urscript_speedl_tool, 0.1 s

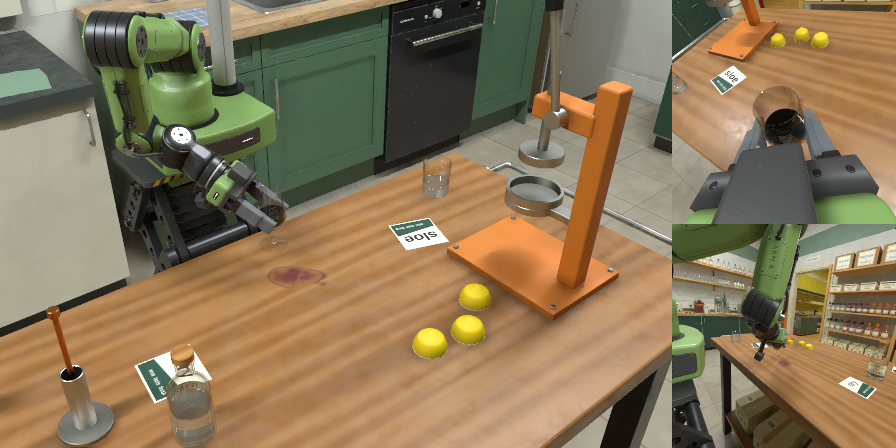R -116 696 1087, 81 53 -25, -30 0 -95, 53. Camera 1663, 0 55 84, 100 0 0

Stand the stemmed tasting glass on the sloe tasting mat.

speedl(in_tool([0.105, -0.074, 0.171, -0.10, 0.02, 0.03]), a=5)
rq_move(138)
